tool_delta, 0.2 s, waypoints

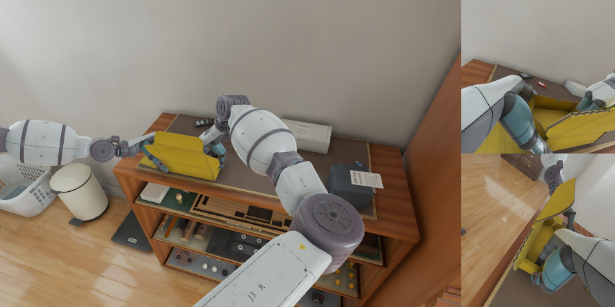R -86 666 674, 19 98 -5, -93 20 31, 0, tips 22 41 152, 27 64 150, 9 56 79. L -255 677 742, 83 51 -23, -30 5 -95, 109, tips 19 14 151, 30 -120 157, 7 -111 155. Base. Camera 715, -3 68 74, 100 5 0

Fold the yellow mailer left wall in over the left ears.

R500502506497500500500t504529488i501490496m500500499 L495500505500500501485t492483502i500508502m499515498 B500500500
